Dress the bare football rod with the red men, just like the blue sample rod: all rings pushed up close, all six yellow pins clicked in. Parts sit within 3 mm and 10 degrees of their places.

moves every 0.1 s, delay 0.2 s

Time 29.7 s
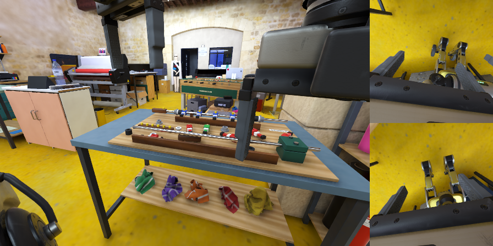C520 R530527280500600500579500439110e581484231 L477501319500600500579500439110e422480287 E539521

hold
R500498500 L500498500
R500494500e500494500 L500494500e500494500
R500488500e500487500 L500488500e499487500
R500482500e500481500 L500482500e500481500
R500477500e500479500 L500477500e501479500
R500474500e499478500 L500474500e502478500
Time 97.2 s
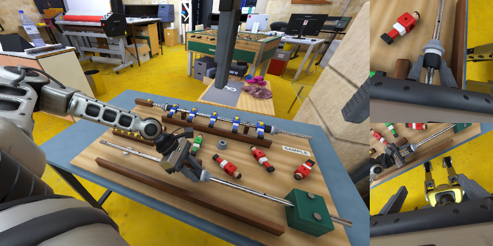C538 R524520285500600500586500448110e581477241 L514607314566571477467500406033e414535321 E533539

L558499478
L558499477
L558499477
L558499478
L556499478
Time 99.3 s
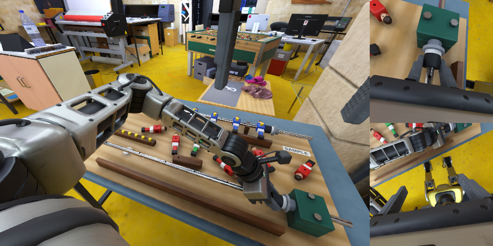C538 R524520285500600500586500448110e581477241 L565608296566572477467500405033e467544333 E533539

L503499497
L502499498499501498510
hold
R500500500 L502500499500500499500
hold
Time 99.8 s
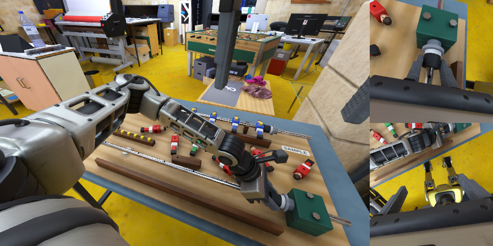C538 R524520285500600500586500448110e581477241 L564607296567570476467500406043e464544333 E533539

hold
hold
R501500499
L500500500
hold
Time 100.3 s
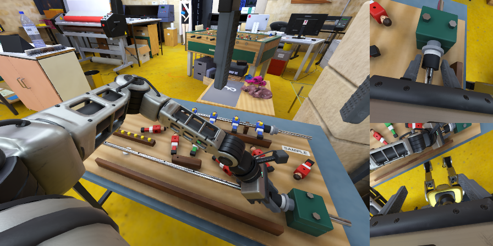C538 R524520285500600500586500448110e580477241 L564607296568570476467500406043e464545333 E533539

hold
hold
hold
hold
L500492500
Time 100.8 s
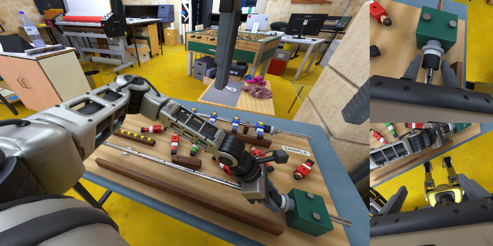C538 R524520285500600500586500448110e581477241 L564607296568570476467500406043e464545333 E533539

L499483500
L496473504500499501500
L490468509500496502500
L478472520501488505500e477477503
L466480530502480508500
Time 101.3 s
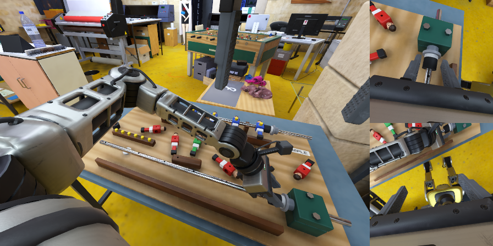C538 R524520285500600500586500448110e580477241 L563598297567570477468500405043e462540334 E533539

L461487534502473511500
L460493535501469513500
L459497535499467514500e480487498
L458499534497466514500e485487497
L458501533495467514500e485489497
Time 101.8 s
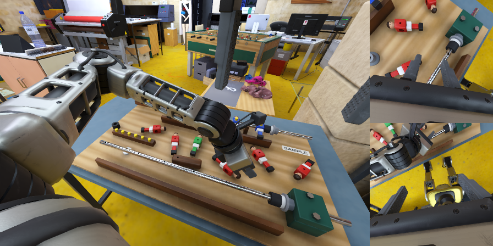C538 R524520285500600500586500448110e581477241 L543590313556582507513500401043e448531334 E533539

L457503533494467513500
L457505532493467512500
L457506530491467511500
L458507529489467510500
L459508528488468509500e482499495
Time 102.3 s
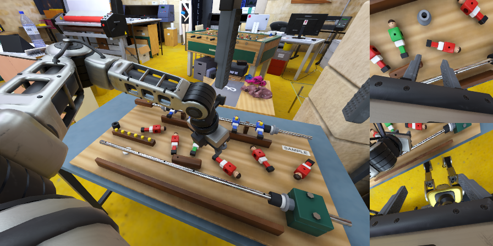C538 R524520285500600500586500448110e580477241 L519591330524594522570499428043e438526332 E533539

L460510527488468507500
L461512526488468505500
L462518525489473504500
L467522524491479502500
L477522517495488501500
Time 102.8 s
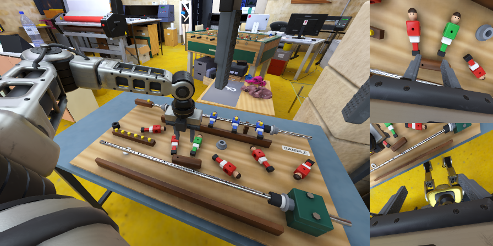C538 R524520285500600500586500448110e581477241 L497596345502600507598499482043e427528329 E533539

L488519509499495501500
L496511503
L500503501500500500500
hold
L500500500
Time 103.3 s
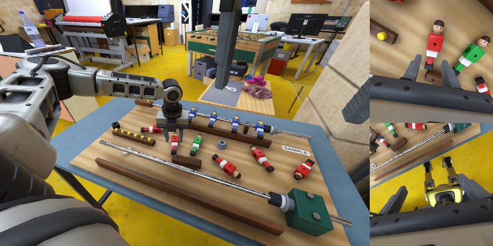C538 R524520285500600500586500448110e581477241 L488605351500600500600500498043e422532327 E533539

L500502499
L500509499
L501516500
L501519501
L500518500
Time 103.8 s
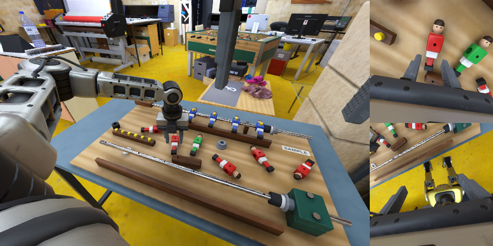C538 R524520285500600500586500448110e581477241 L488608351500600500600500498043e423533327 E533539

L499513499e502501501
L500508500
L501504501
L500503500
L500502500
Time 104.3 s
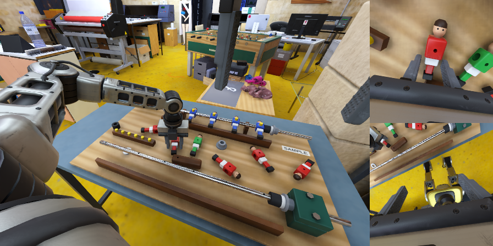C538 R524520285500600500586500448110e581477241 L488616351500600500600500498043e424535328 E533539

hold
hold
L500499500500499500460
L500499500500499500460
L500500500500500500475
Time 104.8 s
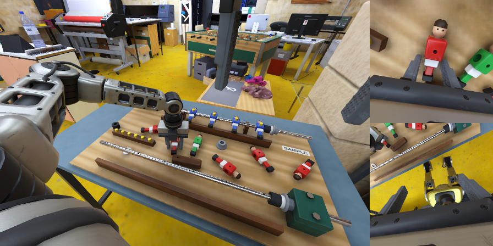C538 R524520285500600500586500448110e581477241 L488616351500600500600500498040e425536328 E533539

hold
hold
hold
L498491500
L495482499
L483475499500501500500
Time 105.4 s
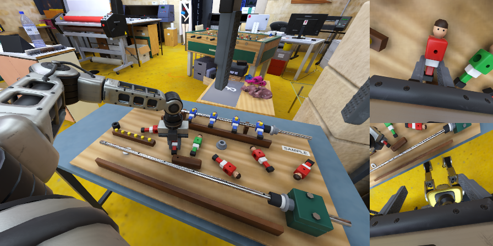C538 R524520285500600500586500448110e581477241 L488616351500600500600500498025e425536328 E533539

L468472498499503500500
L458473497499505500500
L453478496499506500500
L450483497499506500500
L449486497499506501500
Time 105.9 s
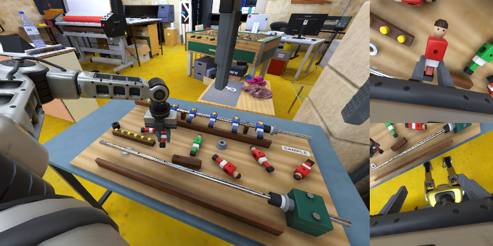C538 R524520285500600500586500448110e581477241 L475603350500600499600500494025e411532321 E533539

L448488496498506501500
L448490496498506501500
L447492497499506501500
L447494497499507501500e480509465
L447497496499507501500e483510467
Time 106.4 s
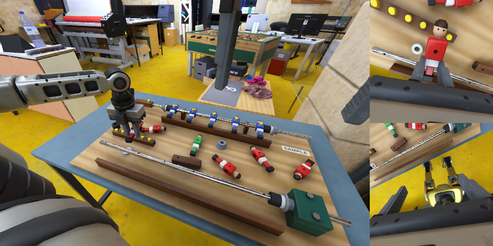C538 R524520285500600500586500448110e581477241 L447596347500600497598499482025e393534301 E533539

L447500496499506500500e486508468
L447503497499506500500e489507471
L450509497499505501500
L459521498499504501500
L470530498
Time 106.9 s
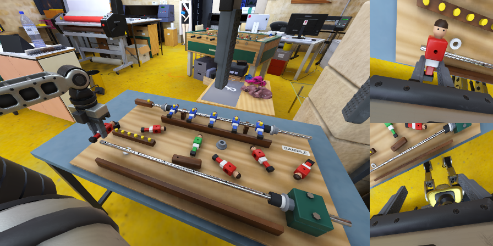C538 R524520285500600500586500448110e581477241 L418594344500600495596499471025e384539283 E533539

L484528499
L495521500
L500511500
hold
hold
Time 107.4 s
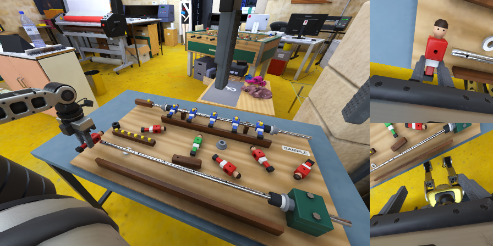C538 R524520285500600500586500448110e581477241 L404607343499600495594500467025e383539279 E533539

hold
L504499498499501500500
L509499495497501501500
L511499495
L513499495499500500500e501503502
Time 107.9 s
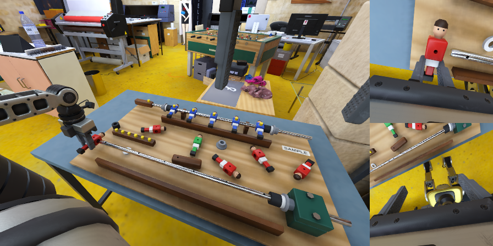C538 R524520285500600500586500448110e581477241 L405608342498600493594499467025e383539279 E533539

L518500493
L524500490
L533500487
L542500484
L545500482
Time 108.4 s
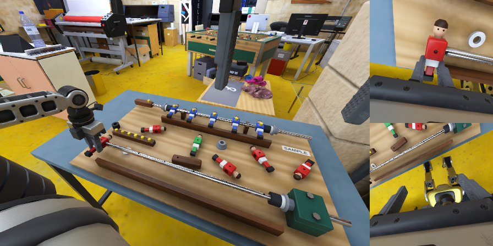C538 R524520285500600500586500448110e581477241 L415608339498600492594499467025e384539280 E533539

L546500482e506500516
L546500482e509501521
L547499482
R500500500 L547499482
L546500482
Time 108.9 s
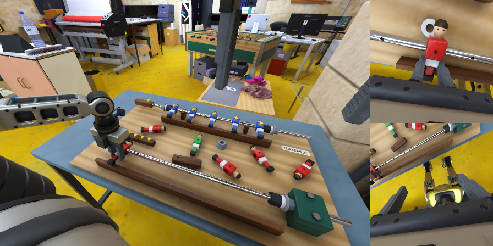C538 R524520285500600500586500448110e581477241 L441608330497600492594500466025e387538289 E533539

L546500481
L547499481
L547499481
L547500481e541493537
L547500481e546492536
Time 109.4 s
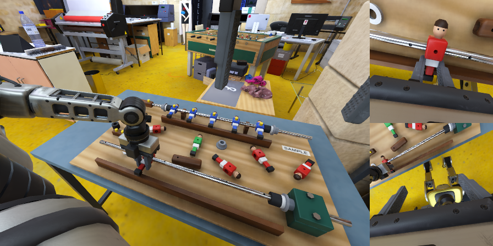C538 R524520285500600500586500448110e580477241 L467608321497600492594500466025e398534308 E533539

L547499481e551493533
L547499481
L547500481
L547500481
L548499481e557500513
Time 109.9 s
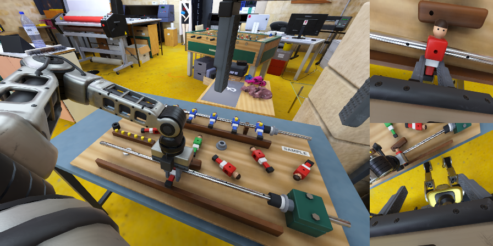C538 R524521285500600500586500448110e581477241 L493609312497600492594500466025e424532328 E533539

L548499481e555499509
L547499481e553500504
L548499481
L548499481
L548499481
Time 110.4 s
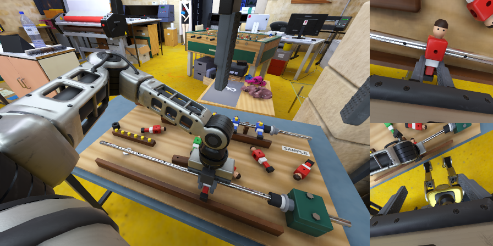C538 R524520285500600500586500448110e581477241 L518608303497600492594500467025e454531335 E533539

L547500481
L545500482501500499500
L541500483502500498500e541499484
L532499487e531498486
L522499490500500499500e521502489
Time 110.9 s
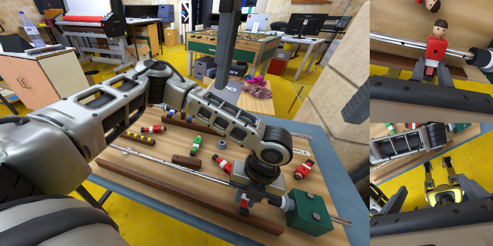C538 R524520285500600500586500448110e580477241 L544608294498600493594500466025e481535330 E533539

L514499493500500499500
L509499495
L506500496
hold
L502499498
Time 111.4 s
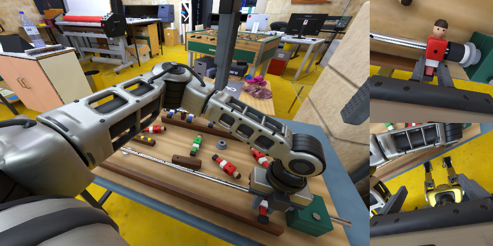C538 R524520285500600500586500448110e580477241 L553608291499600495594499467025e491535325 E533539

hold
L501499498
hold
L500500500500500500500
hold
hold
hold
L500500500500500500500
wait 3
L500499500500500500513
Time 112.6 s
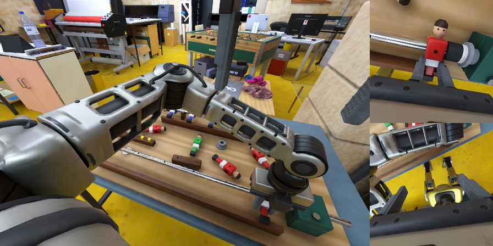C538 R524520285500600500586500448110e581477241 L553608291499600496594500467025e492535325 E533539

hold
L500500500
hold
hold
hold
hold
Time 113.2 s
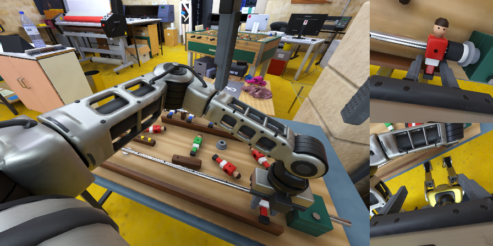C538 R524520285500600500586500448110e581477241 L553608291499600496594500467038e492535325 E533539

L501490499499500500500
L499479500
L491471506
L480468514
L468474524
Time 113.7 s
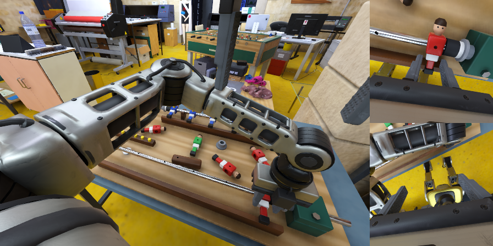C538 R524520285500600500586500448110e580477241 L553602291499600495594499467038e491533326 E533539

L460483531501500500488e453488517
L456490533e449490514
L455494533e445494511
L455497534501500500500e446497506
L455499534
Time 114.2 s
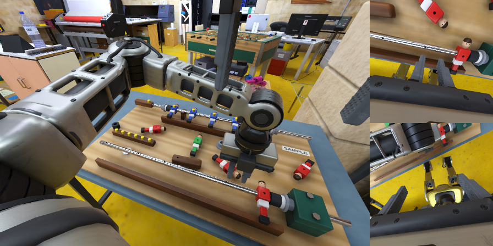C538 R524520285500600500586500448110e581477241 L532592305500600496594499467026e469525333 E533539

L455500534
L454501534
L454503534501500501500
L455504534
L455506534501500500500e457505484
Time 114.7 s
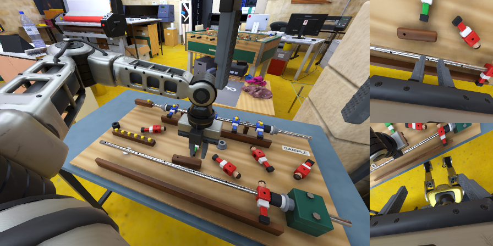C538 R524520285500600500586500448110e581477241 L507591324500600497594499467026e438526332 E533539

L456507534e460504482
L456508534501500500500e464504481
L456510534
L456513533
L458516532501500501500
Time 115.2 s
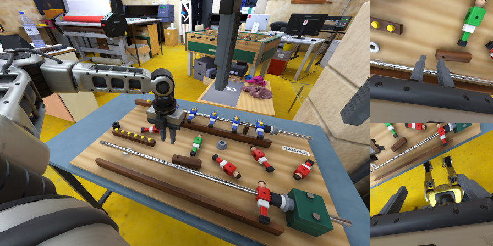C538 R524520285500600500586500448110e581477241 L481595342501600498594499467026e415529323 E533539

L464520527
L472523521501500500500
L483522513
L493518505
L499512501
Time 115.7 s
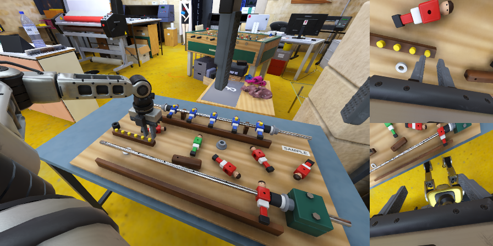C538 R524520285500600500586500448110e581477241 L462606356500600499594499467026e405533315 E533539

L500507500
L500505500
L500504500
hold
hold
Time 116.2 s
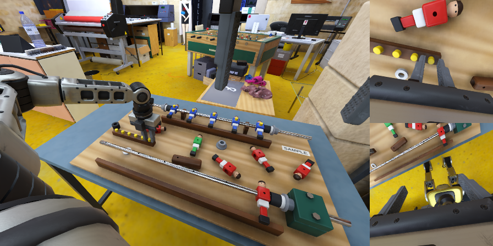C538 R524520285500600500586500448110e581477241 L461611357500600500594500467026e405534316 E533539

hold
L501500500500500500474
hold
hold
hold
hold
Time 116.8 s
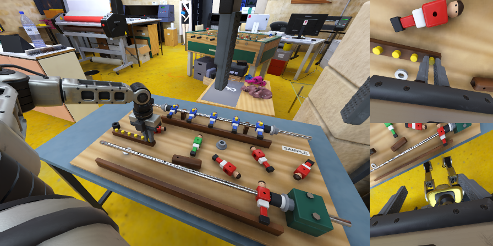C538 R524520285500600500586500448110e581477241 L461611357500600500594500467012e406535316 E533539

hold
L500495500
L500490500
L500486500
L502484499
L508477495
L516471490
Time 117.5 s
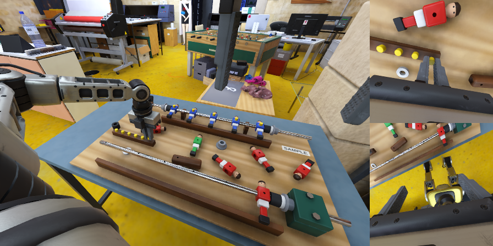C538 R524520285500600500586500448110e581477241 L461608357500600500594500467011e405534315 E533539

L527473482e510491507
L537477476e517489513
L542482473
L544486471
L544488471
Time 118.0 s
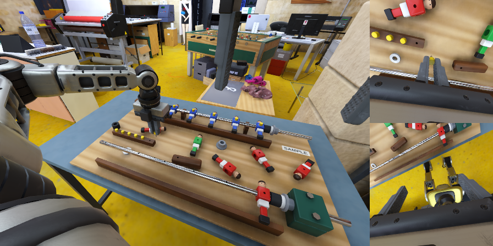C538 R524520285500600500586500448110e581477241 L473594350500600500594500467011e408530318 E533539

L545489471
L545492471e539489517
L545493471
L545494471
L545495471
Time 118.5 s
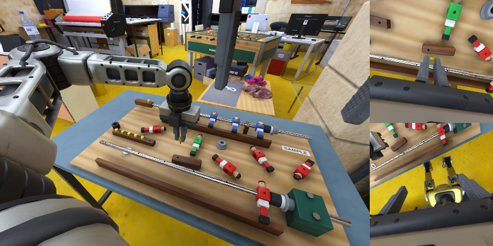C538 R524520285500600500586500448110e581477241 L498588334500600500594500467011e426525328 E533539

L545496471
L545497471e550494503
L545499471e551494499
L545500471e552497495
L545503470e552499491
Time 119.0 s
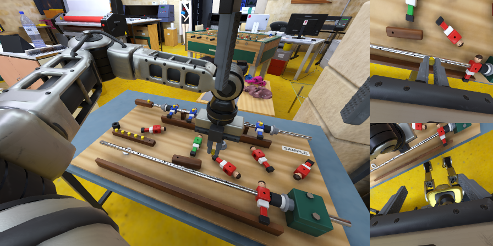C538 R524520285500600500586500448110e581477241 L523585318500600499594500467011e453522334 E533539

L545506471
L543510473
L539514475
L527517483
L514516491
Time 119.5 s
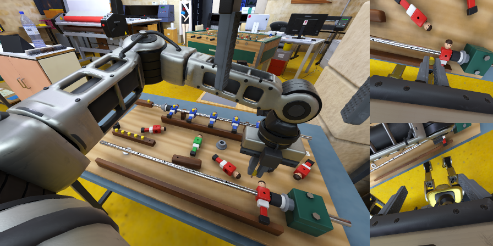C538 R524520285500600500586500448110e580477241 L548587303499600499594500467011e482522329 E533539

L505510497
hold
hold
hold
L499505501
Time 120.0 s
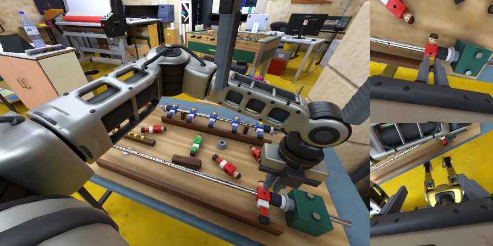C538 R524520285500600500586500448110e581477241 L556594298500600499594500467011e491527326 E533539

L499510502
L499512501
L500512500
L501513500
L500514500e502504499
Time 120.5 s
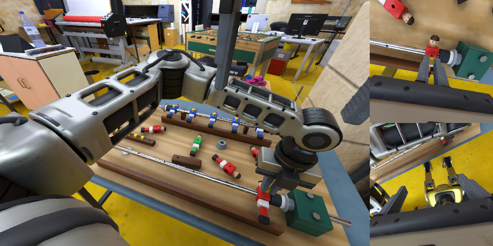C538 R524520285500600500586500448110e581477241 L556598298500600499594500467011e490529326 E533539

L499516500
L499516500
hold
L499512500
hold
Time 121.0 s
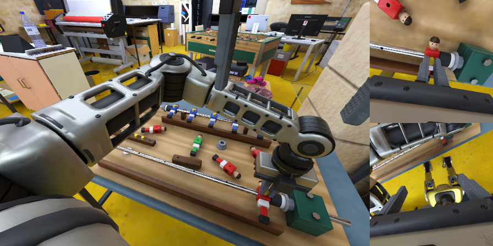C538 R524520285500600500586500448110e581477242 L557602299501600500594499467012e491530326 E533539

hold
L499506500
L499502500
L499500500
L499499500500500501513
hold
L500499500500500500500
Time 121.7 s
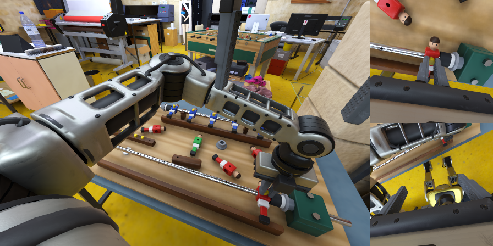C538 R524520285500600500586500448110e581477241 L556601298500600499594499467014e491530326 E533539

hold
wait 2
L499490500
L496480503
L483477514500502500500
L469478526500505500500
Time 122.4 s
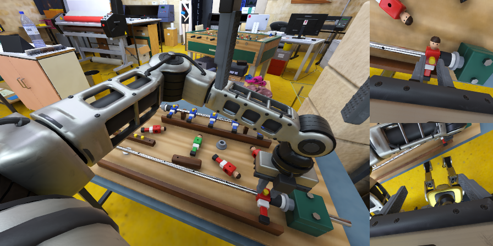C538 R524520285500600500586500448110e580477241 L556600298500600499594500467024e491529326 E533539

L460483533500509500500e453488517
L457489535500513500517e451491514
L456494536500515501500e449497511
L455497536500516501500e449499507
L456499536500517501500
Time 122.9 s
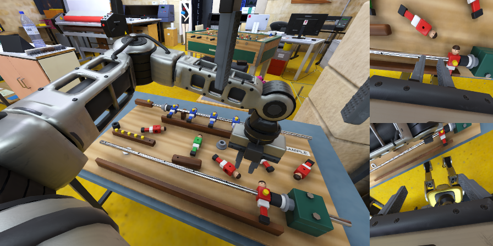C538 R524520285500600500586500448110e581477241 L539589312501600500589499455039e470523333 E533539

L456499536500517500500
L456501536500517500500
L456502537500517501500
L456503537500517501500
L456505536500517500500e463503489
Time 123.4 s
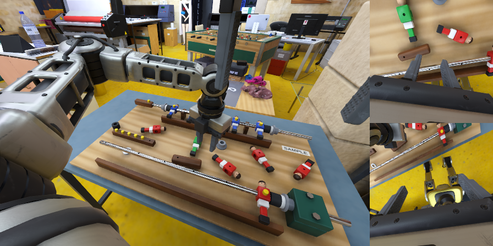C538 R524520285500600500586500448110e581477241 L514588331501600499571499429041e442525333 E533539

L456506536500517500500
L456506536501517501500
L457508536501517501500
L457509536500518500500
L457511536500517500500
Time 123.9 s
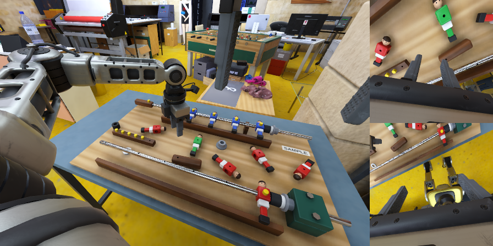C538 R524520285500600500586500448110e581477241 L489591351500600499545499410041e421528326 E533539

L458513535501516500500
L459518533501513500500e492504495
L463521530500509500500e496502497
L474521522500505500500
L486519512
